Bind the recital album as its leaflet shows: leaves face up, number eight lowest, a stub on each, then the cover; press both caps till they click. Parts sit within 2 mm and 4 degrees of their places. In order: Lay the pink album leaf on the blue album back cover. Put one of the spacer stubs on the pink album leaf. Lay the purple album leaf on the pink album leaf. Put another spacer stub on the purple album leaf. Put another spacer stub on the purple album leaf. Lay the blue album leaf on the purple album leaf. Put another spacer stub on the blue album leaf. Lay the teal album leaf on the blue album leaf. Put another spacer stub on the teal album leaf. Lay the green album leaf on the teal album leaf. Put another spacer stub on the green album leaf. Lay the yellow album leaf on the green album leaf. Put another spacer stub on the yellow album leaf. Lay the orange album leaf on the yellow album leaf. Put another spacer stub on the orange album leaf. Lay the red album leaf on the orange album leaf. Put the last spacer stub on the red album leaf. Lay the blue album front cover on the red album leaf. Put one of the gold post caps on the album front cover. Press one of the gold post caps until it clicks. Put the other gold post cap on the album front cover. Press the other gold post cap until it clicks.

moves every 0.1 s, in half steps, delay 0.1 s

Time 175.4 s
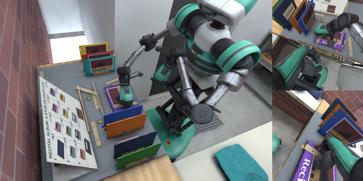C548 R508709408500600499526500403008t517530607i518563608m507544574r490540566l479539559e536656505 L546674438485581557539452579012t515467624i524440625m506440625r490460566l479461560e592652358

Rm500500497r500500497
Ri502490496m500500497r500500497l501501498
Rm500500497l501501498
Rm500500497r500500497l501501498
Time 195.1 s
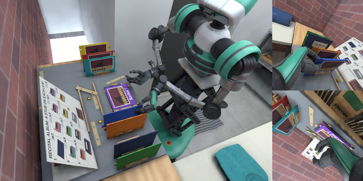C548 R508678443420450468453587482026t515526624i523567625m506567625r490540566l478539560e555660541 L521683381416542467463500593000t515460624i524446625m506446625r490460563l479461557e627681389

Lr500500497l501499498
Lr500500497l500500498
hold
Lr500499497l500500498
L500484500
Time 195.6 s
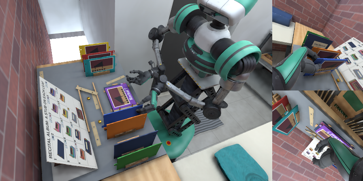C548 R508678443420450468453587482026t515526624i523567625m506567625r490540566l478539560e555660541 L521683381416542467463500593000t515459624i523446625m507446625r490460559l479460554e627681389

L500460500
L500436500r499499499l500499499e485498495
L501420501499500501500e476496495
L497418503503506500500
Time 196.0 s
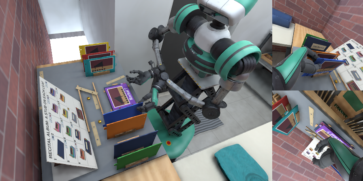C548 R508678443420450468453587482026t515526624i523567625m506567625r490540566l478539560e555660541 L521676381416543467463499593000t515459624i523446625m507446625r490459557l479460552e625681389

L487422504510518502500i498512495r500499499l500499499
L476442507520532503500e492496483
L466468513528544503500e502494465
L461490518532550502500e512494463
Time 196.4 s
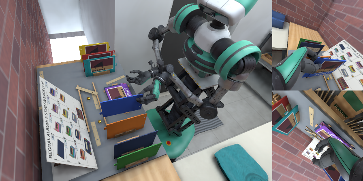C548 R508678443420450468453587482026t515526624i523567625m506567625r490540566l478539560e555660541 L518660383412544482476492597000t515459624i524446625m507446625r490458556l478458551e621680387

L460500519534552501500e515494469
L460504519535552499500e511494471
L460506519534550498500e502492470
L461506518533548494500e492488472
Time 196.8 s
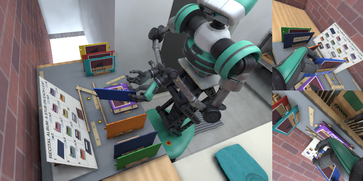C548 R508678443420450468453587482026t515526624i523567625m506567625r490540566l478539560e555661541 L508660389415542532516464592000t515459624i524446625m507446625r490458556l478458551e621678379

L460508516531546492500e479486473
L459506517534548489500e467482471
L457504519533550485500e451472461
L456496517532550481500e437462460
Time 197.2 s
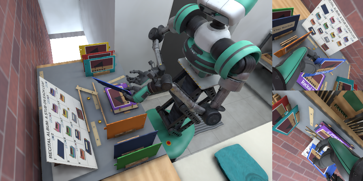C548 R508678443420450468453587482026t515526624i523567625m506567625r490540566l478539560e555661541 L501662395432536564540445573000t516459624i524446625m507446625r490458556l478458551e616675375

L457494516530550477500
L459488515530550474500
L461482515527550474500
L469480513522542476500
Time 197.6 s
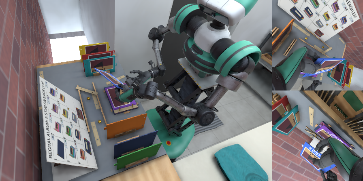C548 R508678443420450468454587482026t515526624i523567625m506567625r490540566l478539560e555660541 L493660400467526591551424540000t516459624i524446625m507446625r490458556l478458551e599665369

L479484509513530482500
L489490505507516490500e468466495
L497494500503506494500
hold
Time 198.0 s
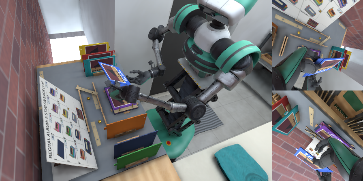C548 R508678443420450468454587482026t515526624i523567625m506567625r490540566l478539560e555660540 L489657402492517598547414519000t516460624i524446625m507446625r490458556l478458551e585654368

hold
hold
hold
R480492497490494504500
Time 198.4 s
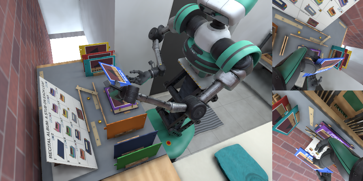C548 R508678443420450468453587482026t515526624i523567625m506567625r490540566l478539560e555660540 L489657402493517598546413518000t516460624i524446625m507446625r490458556l478458551e584653368

R462486492481488509500 L501498501
R454480486484488510500 L500498500501500501500
R455474485491492505500
R462472486 L500498500
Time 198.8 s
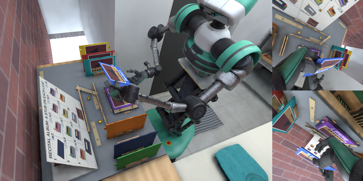C548 R501675442424443468451582471026t515526624i523567625m506567625r490540566l478539560e553659541 L489657402493517598546413518000t516460624i524446625m507446625r490458556l478458551e585654368

R472476488
R485484493
hold
hold
